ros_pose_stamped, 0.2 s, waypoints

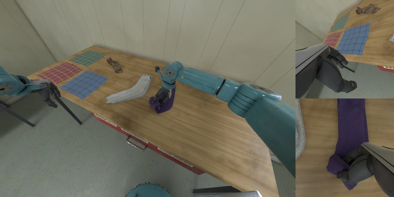R 551 -82 840, -22 70 -68, 20 -65 -73, 9, tips 15 35 124, 21 59 125, 4 59 125. L 516 380 952, 0 0 -100, -95 -30 1, 50, tips 15 -14 124, 21 -79 125, 4 -79 125. Base. Head -5 48. Camera 166 -7 1313, 67 -6 -74, -9 -100 0
right_pose: {position: {x: 0.5513, y: -0.0821, z: 0.8397}, orientation: {x: -0.906, y: -0.138, z: 0.059, w: 0.397}}
right_gripper: {position: 0.0088}
right_thumb: {thumb_x: 0.0150, thumb_y: 0.0353, thumb_z: 0.1243}
right_index: {index_x: 0.0213, index_y: 0.0586, index_z: 0.1252}
right_middle: {middle_x: 0.0041, middle_y: 0.0594, middle_z: 0.1248}
left_pose: {position: {x: 0.5155, y: 0.3797, z: 0.9524}, orientation: {x: 0.806, y: -0.592, z: 0.000, w: 0.003}}
left_gripper: {position: 0.0499}
left_thumb: {thumb_x: 0.0148, thumb_y: -0.0143, thumb_z: 0.1244}
left_index: {index_x: 0.0211, index_y: -0.0791, index_z: 0.1252}
left_middle: {middle_x: 0.0039, middle_y: -0.0793, middle_z: 0.1253}
base: {forward: 0.0000, left: 0.0000, turn_left: 0.000}
head: {pan: -0.087, tilt: 0.839}

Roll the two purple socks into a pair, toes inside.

right_pose: {position: {x: 0.5531, y: -0.0879, z: 0.8394}, orientation: {x: -0.875, y: -0.133, z: 0.068, w: 0.461}}
right_gripper: {position: 0.0000}
right_thumb: {thumb_x: 0.0155, thumb_y: 0.0408, thumb_z: 0.1234}
right_index: {index_x: 0.0212, index_y: 0.0548, index_z: 0.1243}
right_middle: {middle_x: 0.0041, middle_y: 0.0585, middle_z: 0.1248}
left_pose: {position: {x: 0.5153, y: 0.3796, z: 0.9525}, orientation: {x: 0.806, y: -0.592, z: -0.001, w: 0.003}}
left_gripper: {position: 0.0501}
left_thumb: {thumb_x: 0.0149, thumb_y: -0.0140, thumb_z: 0.1244}
left_index: {index_x: 0.0210, index_y: -0.0790, index_z: 0.1252}
left_middle: {middle_x: 0.0040, middle_y: -0.0789, middle_z: 0.1253}
base: {forward: 0.0001, left: 0.0002, turn_left: 0.000}
